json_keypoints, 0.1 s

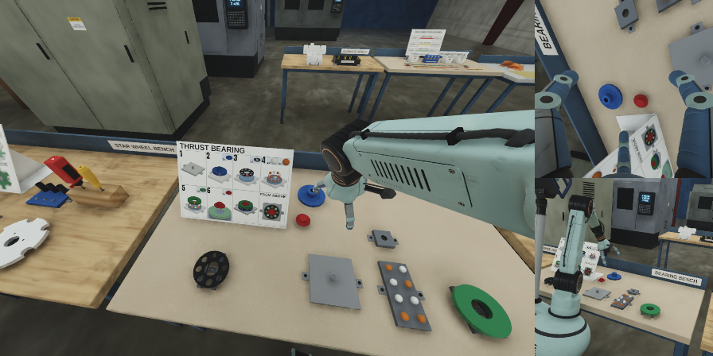R 435 134 218, 36 -20 -91, -68 61 -40, 137, tips 0 -77 147, 66 38 147, -66 38 147. Base. Camera 52 236 632, 67 22 -70, 31 -95 0
{"arm": {"points": [391.1, 157.7, 327.2, 487.9, 85.9, 249.3, 381.1, 182.6, 186.2], "thumb": [0.0, -76.8, 146.7], "index": [66.2, 38.4, 146.7], "middle": [-66.3, 38.4, 146.7]}, "base": [0.0, 0.0, 0.000]}

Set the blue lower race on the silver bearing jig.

{"arm": {"points": [436.1, 164.8, 311.8, 516.5, 85.6, 223.0, 435.8, 212.8, 176.5], "thumb": [0.0, -76.6, 146.4], "index": [66.7, 38.4, 146.2], "middle": [-66.7, 38.4, 146.2]}, "base": [-0.1, 0.0, 0.000]}
